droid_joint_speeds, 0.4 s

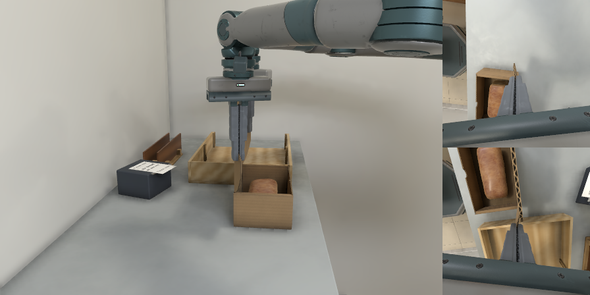R joints 92 24 -89 65 91 -92 -33, 756 -188 186, 0 0 -100, 96 -27 0, 2. L joints 96 14 -97 61 -83 88 -28, 755 95 187, 0 0 -100, 96 28 0, 2. Torso joints 780. Base. Camera 680 895 415, 13 -96 -26, -99 -14 -1

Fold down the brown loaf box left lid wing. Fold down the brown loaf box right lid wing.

[-0.01, 0.04, 0.03, 0.16, -0.02, -0.01, 0.84, 1.00, 0.02, 0.03, -0.02, 0.14, 0.01, -0.02, 0.83, 1.00, 0.000, 0.000, 0.000, 0.000]
